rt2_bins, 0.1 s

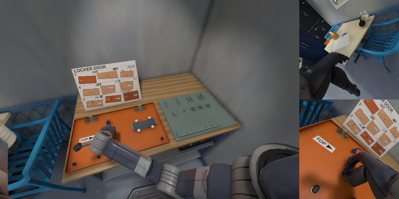R 432 163 29, 0 0 -100, 99 12 0, 23, tips 16 27 124, 24 65 125, 6 65 125, -10 43 56, -22 42 51. L 110 605 222, 0 0 -100, -43 -90 0, 96, tips 15 12 123, 21 -106 124, 4 -106 125, -13 -107 122, -28 -104 102. Base. Camera 111 -13 667, 67 -13 -73, -19 -98 0

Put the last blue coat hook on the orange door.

0 128 127 131 128 128 127 183 128 128 128 128 128 128 128 128 128 128 128 128 128 128 128 128 128 128 128 128 128 0 128 128 128 128 128 128 128 128 128 128 128 128 128 128 128 128 128 128
